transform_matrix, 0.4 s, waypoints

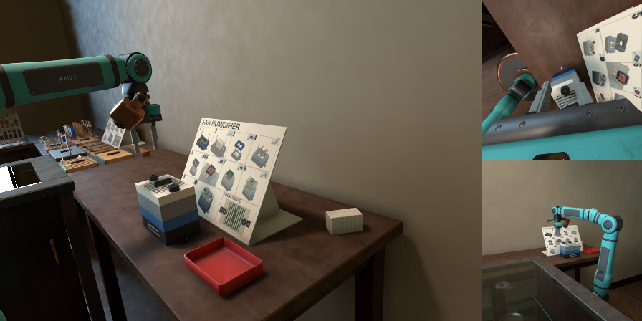R 490 164 219, 0 1 -100, 99 -12 0, 42. Camera 250 -765 407, 50 82 -27, 84 -54 -10
matrix: 0.119 0.993 -0.002 0.490 0.993 -0.119 0.008 0.164 0.008 -0.003 -1.000 0.219; gripper: 0.042

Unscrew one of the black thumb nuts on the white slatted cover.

matrix: 0.716 0.698 -0.004 0.480 0.698 -0.716 0.002 0.104 -0.002 -0.004 -1.000 0.207
